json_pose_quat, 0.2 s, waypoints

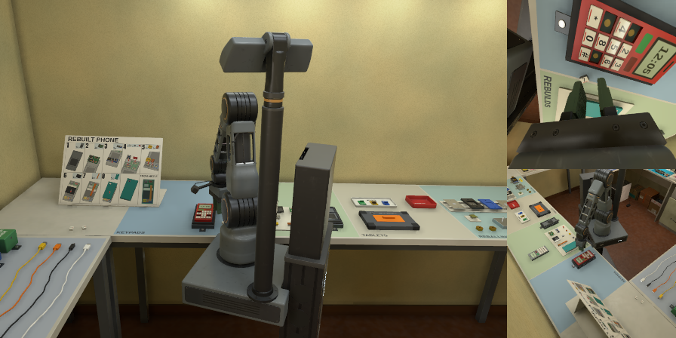R 219 -227 63, 0 0 -100, 74 -68 0, 22. Base. Camera -260 1043 735, 25 -90 -35, -96 -28 4
{"arm": {"position": [0.219, -0.227, 0.063], "rotation": [0.000, -0.916, -0.402, -0.003], "gripper": 0.022}, "base": [0.000, 0.000, 0.000]}

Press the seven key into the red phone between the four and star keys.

{"arm": {"position": [0.200, -0.223, 0.060], "rotation": [0.000, -0.871, -0.491, -0.003], "gripper": 0.030}}
